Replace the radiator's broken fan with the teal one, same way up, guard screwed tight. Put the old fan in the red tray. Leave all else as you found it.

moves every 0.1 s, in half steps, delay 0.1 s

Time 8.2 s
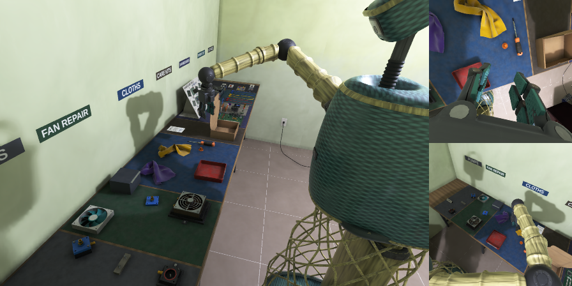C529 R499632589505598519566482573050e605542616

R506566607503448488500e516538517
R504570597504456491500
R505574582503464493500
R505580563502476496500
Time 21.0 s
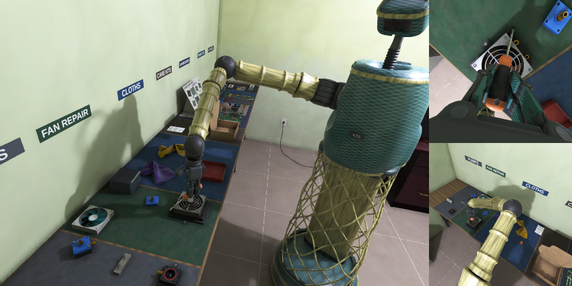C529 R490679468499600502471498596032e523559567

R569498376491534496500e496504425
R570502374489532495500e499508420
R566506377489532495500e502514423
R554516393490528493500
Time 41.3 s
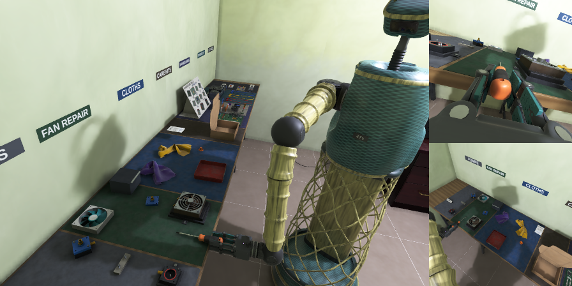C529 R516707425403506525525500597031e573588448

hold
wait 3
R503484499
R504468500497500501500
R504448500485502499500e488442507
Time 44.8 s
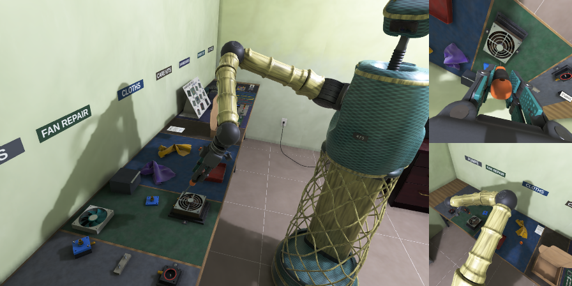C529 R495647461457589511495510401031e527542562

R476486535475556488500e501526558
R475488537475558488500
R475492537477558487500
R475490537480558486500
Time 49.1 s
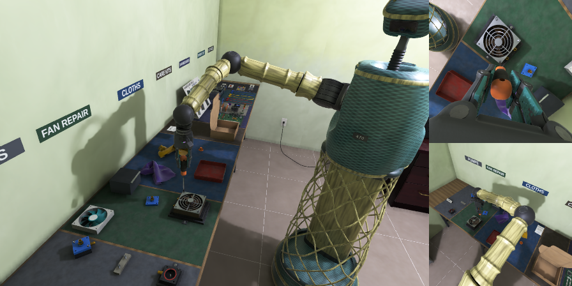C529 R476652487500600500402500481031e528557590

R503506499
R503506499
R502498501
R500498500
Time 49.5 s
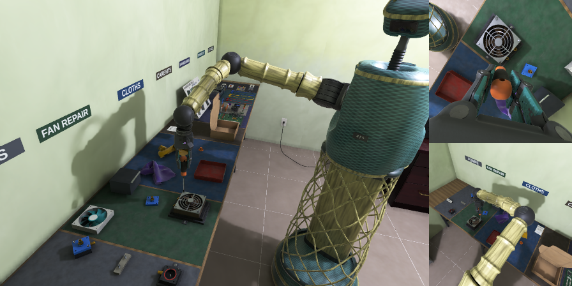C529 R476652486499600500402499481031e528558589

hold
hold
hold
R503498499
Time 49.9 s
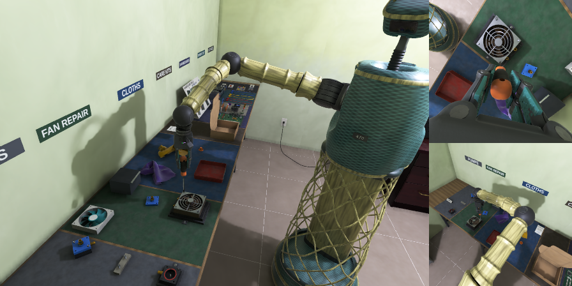C529 R476652486500600500402500481031e528558590

R503500499
R503504499
R501506498500486500500
R501506498500448500500
R501506498500414500500e499508502
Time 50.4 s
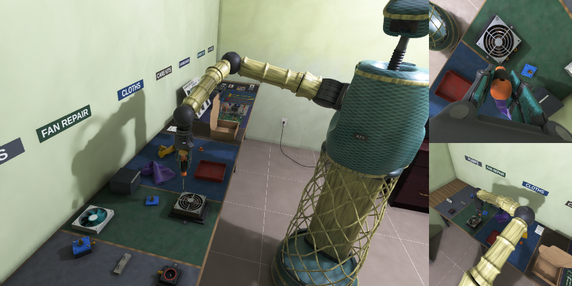C529 R476652486500600500403500478031e528558589

R504506497500398500500
R503506499500394500500e498514504
R503506499500394500500
R503506499500394500500
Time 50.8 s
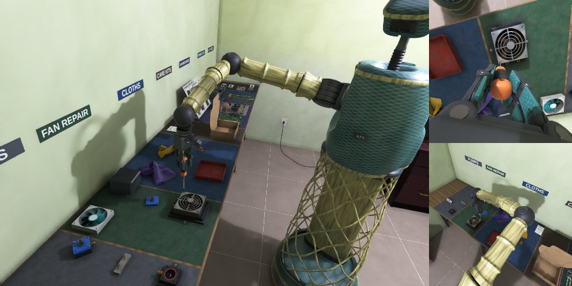C529 R476652486499600500439500421031e528559590

R504504497500394500500e499510502
R505504498500394500500
R504504500500414500500
R503504499500454500500
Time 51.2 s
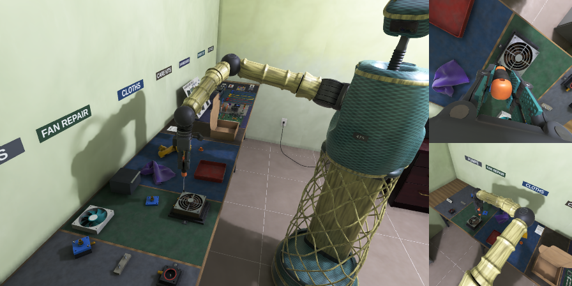C529 R477653486499600500513500401031e528561590

hold
R501504498501498498500
hold
R502504501
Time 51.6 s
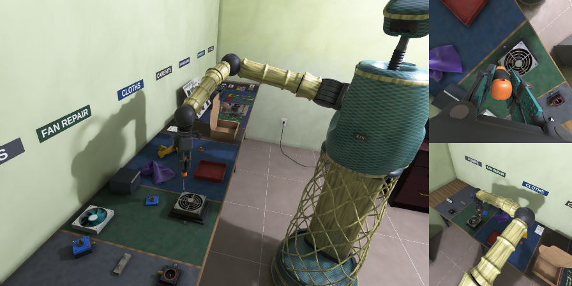C529 R477653486499600500532500405031e528561590

R502504501500480500500
R502504501500440500500e499510502
R503504499501408498500
R504504500501396498500
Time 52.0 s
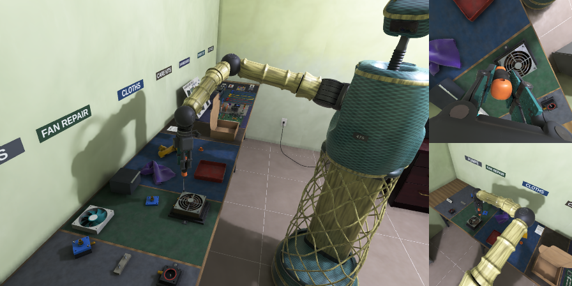C529 R477653486499600500550500414031e528561591

R504504500502396501500e500508504
R504504500500394500500
R504504502501394498500
R504504502501394498500e500510504
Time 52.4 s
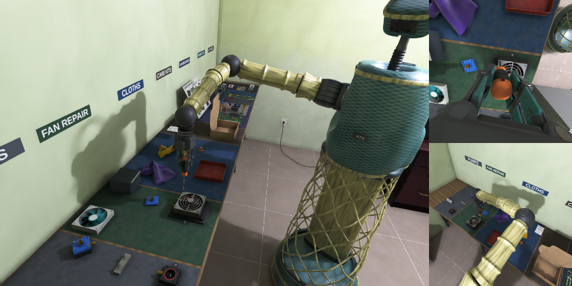C529 R478653486499600500596501473031e528562591

R504504502501394498500
R501504503501394498500
R501504503501394498500e499508502
R501504503500394500500
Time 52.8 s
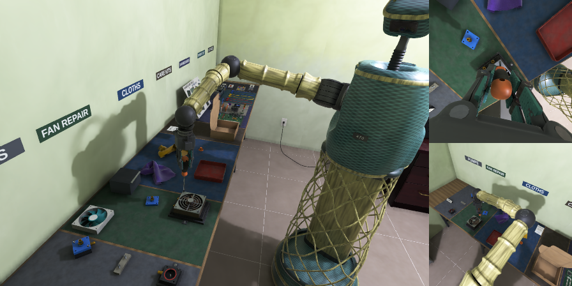C529 R478653486499600500587501549031e528563592

R501504503500394500500
R501504503503394499500e500504500
R500502500503396499500
R500502500503402499500
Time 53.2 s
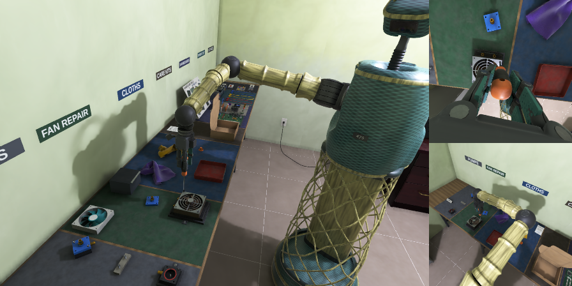C529 R477653487499600499528501596031e528564593

R502504501501438498500
R502504501500476500500
hold
hold
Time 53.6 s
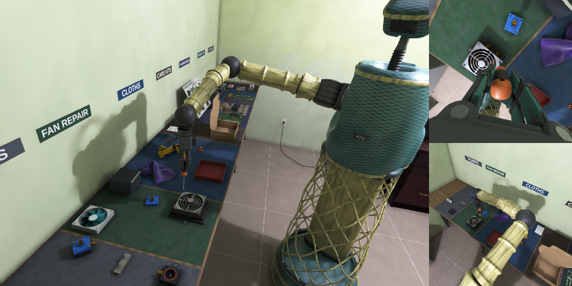C529 R477653487499600500482500598031e528564593

R502494501e499508502
R502486501501508498500e502502505
R502486501501544498500e500498500
R504492497500582500500
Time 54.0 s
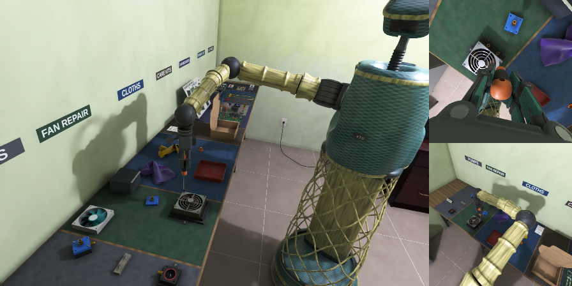C529 R477652487500600500483500599031e528565593

R504498495500600500500
R504498497500602500500
R502496496500604500500e500500500
R501498498498606499500
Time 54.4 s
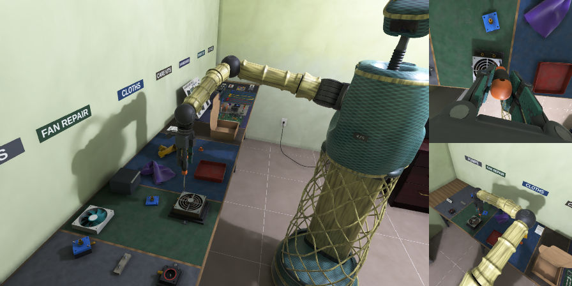C529 R478651487500600500548500587031e528563593

R501500498498606499500
R502498496500606500500
R502498496500604500500e498500495
R502498496500604500500
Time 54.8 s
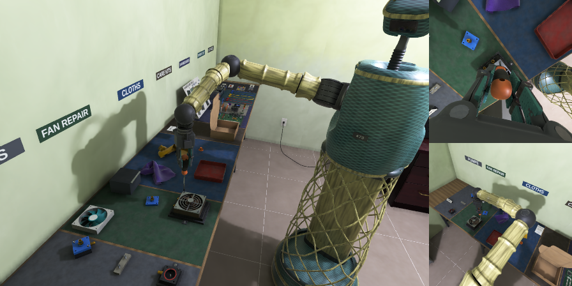C529 R478651486500600500596500528031e528562592

R500498500500604500500
R498498499500606500500e501494498
R501498498498606499500
R502498496498604499500
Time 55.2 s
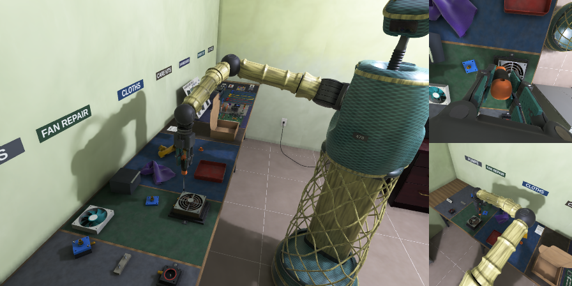C529 R477651486499600500588500452031e528562591

R501496498500604500500e500492496
R500498500501604498500
R500498500500604500500e500498500
R500498500500606500500
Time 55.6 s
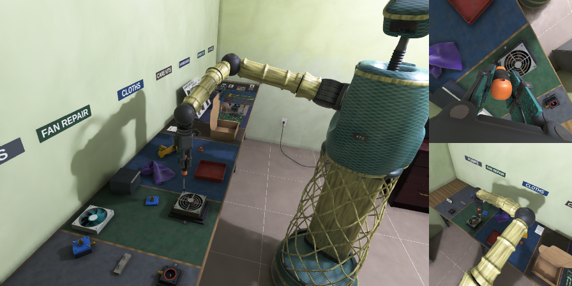C529 R477651486500600500529500404031e528560591

R500500500498606499500
R500496500498604499500e502494501
R502498501500604500500
R502498501500606500500e500500500
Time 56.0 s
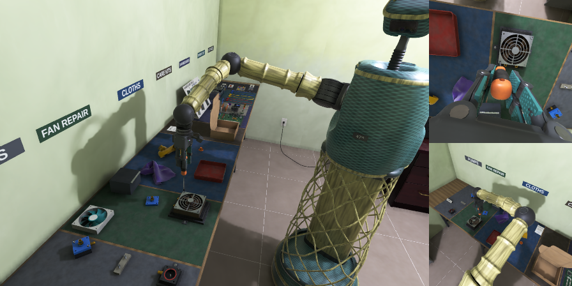C529 R476651486500600499454499411031e528559590

R502496501500606500500
R503498504498602499500
R502498501500570500500
R503498499500528500500
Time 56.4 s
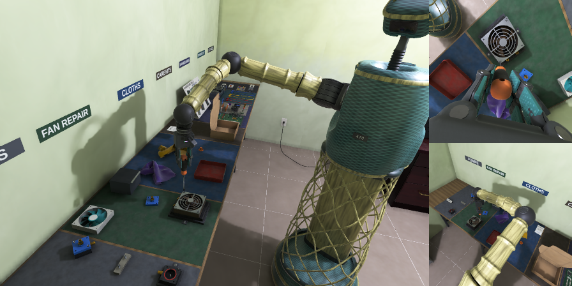C529 R476651487500600500405499469031e528558590

R501498498500506500500
hold
R502500501
R502506501e499508502
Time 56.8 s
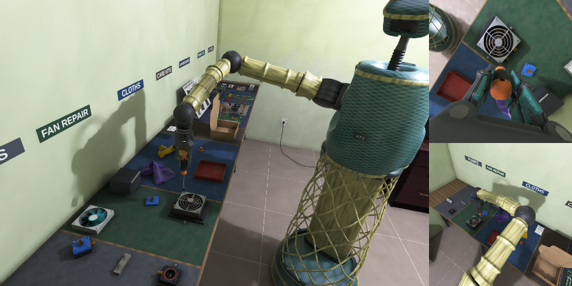C529 R476651487500600500402500482031e528557590

R503516499500496500500e498510499
R501514498500466500500e497508496
R501506498502424501500e498508499
R501506498500400500500
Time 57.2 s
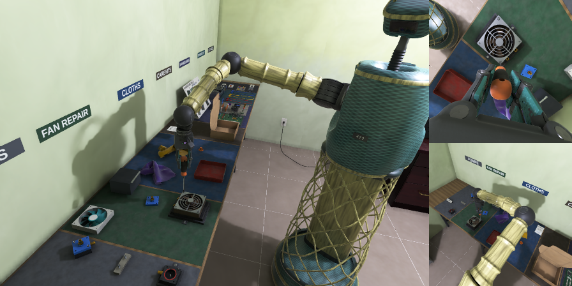C529 R476653487500600500404500472031e528558590

R501506498500396500500
R501506498500396500500e499510502
R503506499502394501500
R503506499500392500500
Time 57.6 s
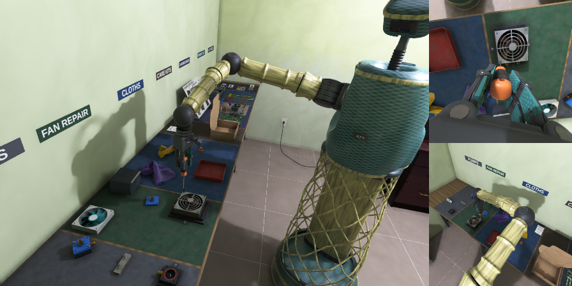C529 R476653486500600500448500414031e528560590

R503506499500394500500e500508504
R503506499500394500500
R503504499500394500500e500508504
R504504497502394501500
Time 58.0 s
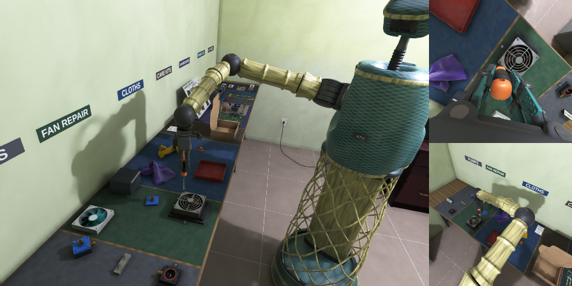C529 R477653486500600500524500403031e528561590

R505504498502392501500e499510502
R504504500500394500500
R504504502500394500500
R504504502500394500500e499508502
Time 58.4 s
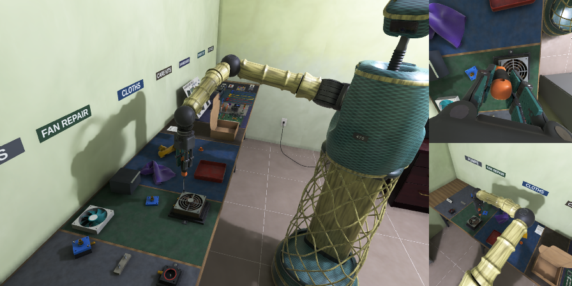C529 R477653486499600500585501448031e528562591

R502504501500394500500
R502504501503394499500
R502504501502394501500e499508502
R504504502500394500500
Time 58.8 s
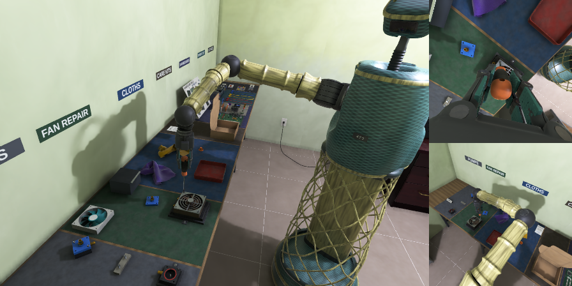C529 R477653486499600500597501522031e528563591

R501504503500392500500
R501504503501394498500e499510502
R501504503503394499500
R501504503502394501500
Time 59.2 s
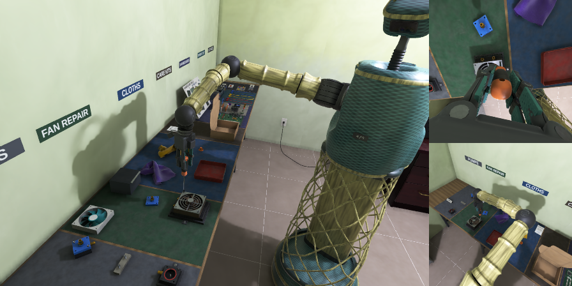C529 R477653487499600499553501585031e528564592

R501504503502394501500
R499504502503420499500e500504500
R500504500503462499500
hold
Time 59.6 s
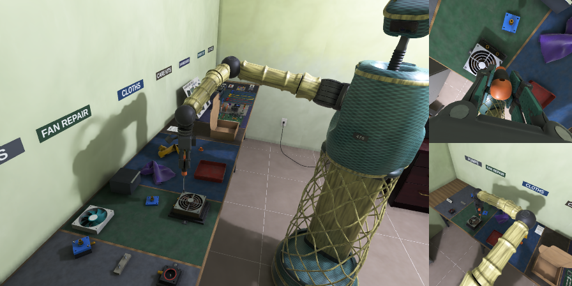C529 R477653487499600499485501599031e528565593

hold
R502496501
R502488501501506498500
R501488498501542498500
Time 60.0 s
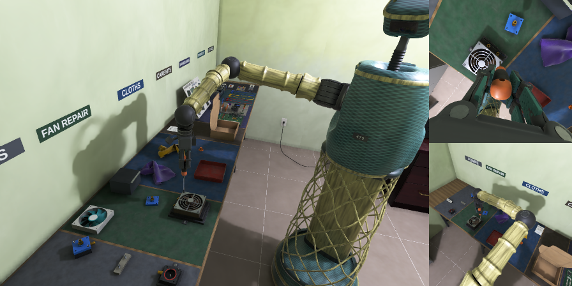C529 R477652487499600499482501598031e528565593

R504492497500582500500e499496497
R504496497500602500500e499498497
R504498497500604500500
R502496496500604500500e499498497
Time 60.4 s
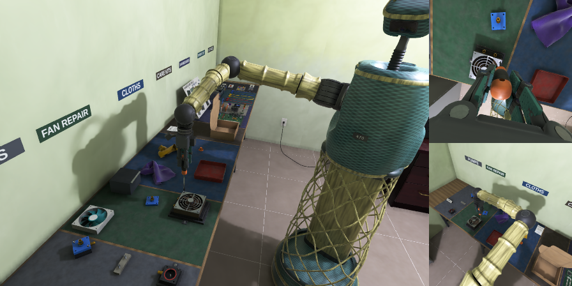C529 R477651487500600500531500595031e528564593

R501498498500604500500
R501500498500604500500
R502498496500604500500e501494498
R502498496500606500500
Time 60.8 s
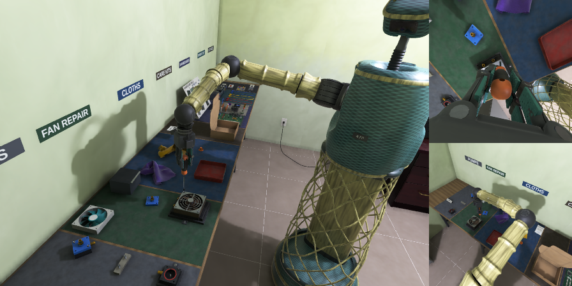C529 R477651487500600500589500546031e528563592

R501498498498606499500
R501496498498604499500e500498500
R501498498500604500500
R500500500500606500500
